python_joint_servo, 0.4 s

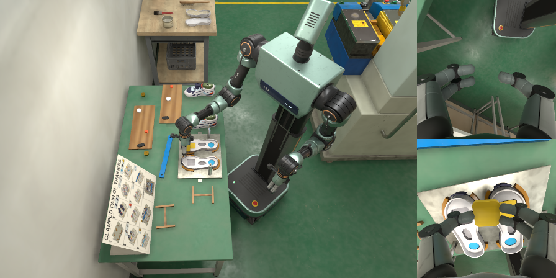R joints 10 5 85 5 -96 137, 474 -274 934, -1 0 -100, -73 -68 0, 39, tips 0 -28 129, 12 28 130, -12 28 130. L joints -20 0 132 0 -112 1, 292 237 1022, 0 0 -100, -100 -2 0, 36, tips 0 28 129, 12 -26 130, -12 -26 130. Torso joints 928. Base. Camera 937 423 2323, -37 -40 -84, -76 65 2
right.servo_j([0.179, 0.095, 1.485, 0.092, -1.668, 2.386])
right.gripper.move(0.039)
right.move_thumb(0.000, -0.028, 0.129)
right.move_index(0.012, 0.028, 0.130)
right.move_middle(-0.012, 0.028, 0.130)
left.servo_j([-0.355, -0.006, 2.309, -0.007, -1.952, 0.011])
left.gripper.move(0.036)
left.move_thumb(0.000, 0.028, 0.129)
left.move_index(0.012, -0.026, 0.130)
left.move_middle(-0.012, -0.026, 0.130)
torso.move(0.928)
base.move(0.000, 0.000, 0.000)

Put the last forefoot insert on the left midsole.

right.servo_j([0.252, -0.077, 1.395, -0.077, -1.653, 2.299])
right.gripper.move(0.024)
right.move_thumb(0.000, -0.025, 0.128)
right.move_index(0.012, 0.025, 0.131)
right.move_middle(-0.012, 0.026, 0.130)
left.servo_j([-0.356, -0.008, 2.311, -0.009, -1.952, 0.009])
base.move(0.000, 0.000, 0.001)
